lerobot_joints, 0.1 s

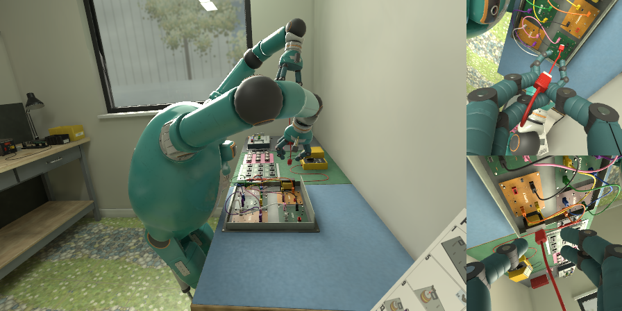R joints 121 72 -91 116 -45 54 66, 390 -45 223, -18 56 -81, -96 9 28, 35, tips 0 -27 146, 12 26 146, -12 26 146. L joints 154 58 -98 87 -28 89 86, 391 34 440, -17 -31 -93, 88 38 -29, 0, tips 0 9 144, 12 -14 148, -12 -1 144. Torso joints 436. Base. Camera 305 -937 501, -13 95 -28, 99 11 -8
{"right_j1.pos": 120.8, "right_j2.pos": 71.7, "right_j3.pos": -91.4, "right_j4.pos": 116.5, "right_j5.pos": -45.3, "right_j6.pos": 54.3, "right_j7.pos": 66.4, "right_grip.pos": 28, "right_thumb_x.pos": 0.0, "right_thumb_y.pos": -26.8, "right_thumb_z.pos": 145.8, "right_index_x.pos": 11.5, "right_index_y.pos": 25.5, "right_index_z.pos": 146.5, "right_middle_x.pos": -11.5, "right_middle_y.pos": 25.9, "right_middle_z.pos": 146.5, "left_j1.pos": 154.0, "left_j2.pos": 58.2, "left_j3.pos": -97.9, "left_j4.pos": 86.6, "left_j5.pos": -28.4, "left_j6.pos": 89.2, "left_j7.pos": 85.7, "left_grip.pos": 0, "left_thumb_x.pos": 0.0, "left_thumb_y.pos": 9.1, "left_thumb_z.pos": 144.4, "left_index_x.pos": 11.5, "left_index_y.pos": -14.4, "left_index_z.pos": 147.8, "left_middle_x.pos": -11.5, "left_middle_y.pos": -0.9, "left_middle_z.pos": 143.6, "t1.pos": 436.4, "forward.pos": 0.0, "left.pos": 0.0, "turn_left.pos": 0.0}

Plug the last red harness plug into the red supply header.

{"right_j1.pos": 120.9, "right_j2.pos": 71.5, "right_j3.pos": -91.4, "right_j4.pos": 116.2, "right_j5.pos": -45.2, "right_j6.pos": 54.6, "right_j7.pos": 66.6, "right_grip.pos": 28, "right_thumb_x.pos": 0.0, "right_thumb_y.pos": -26.9, "right_thumb_z.pos": 145.8, "right_index_x.pos": 11.5, "right_index_y.pos": 25.6, "right_index_z.pos": 146.4, "right_middle_x.pos": -11.5, "right_middle_y.pos": 26.0, "right_middle_z.pos": 146.4, "left_j1.pos": 154.0, "left_j2.pos": 58.3, "left_j3.pos": -97.9, "left_j4.pos": 86.6, "left_j5.pos": -28.3, "left_j6.pos": 89.2, "left_j7.pos": 85.7, "left_grip.pos": 0, "left_thumb_x.pos": 0.0, "left_thumb_y.pos": -0.5, "left_thumb_z.pos": 139.7, "left_index_x.pos": 11.5, "left_index_y.pos": -0.3, "left_index_z.pos": 142.6, "left_middle_x.pos": -11.5, "left_middle_y.pos": 0.6, "left_middle_z.pos": 142.9, "t1.pos": 436.3, "forward.pos": 0.2, "left.pos": 0.0, "turn_left.pos": 0.0}
